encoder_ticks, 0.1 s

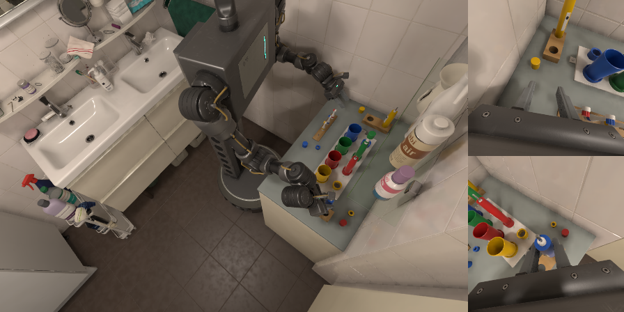R joints 19 -7 9 109 72 -110 -112, 541 -252 156, 54 40 -74, 60 -80 0, 27. L joints -15 24 -3 119 -20 -52 36, 450 318 69, 72 -6 -69, -8 -100 0, 42. Torso joints 883. Base. Camera 470 -590 1093, -34 34 -88, 87 47 -16
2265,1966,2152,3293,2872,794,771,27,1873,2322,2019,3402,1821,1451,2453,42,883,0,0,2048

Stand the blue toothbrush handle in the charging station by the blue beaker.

2264,2010,2096,3287,2962,771,750,21,1869,2322,2020,3404,1823,1454,2452,29,883,0,0,2048
